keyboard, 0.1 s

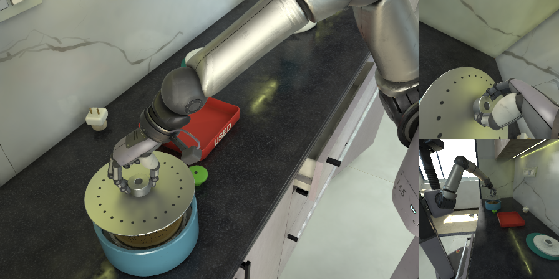R -143 510 439, 0 100 0, -99 0 -14, 29, tips 13 16 104, 20 57 105, 5 59 105, -9 35 47. Base. Camera 1492, -2 68 73, 100 3 0

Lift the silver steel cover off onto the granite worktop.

> a12 r10 w13 e1 x15 thumb 0 1 -1 middle 0 -1 0
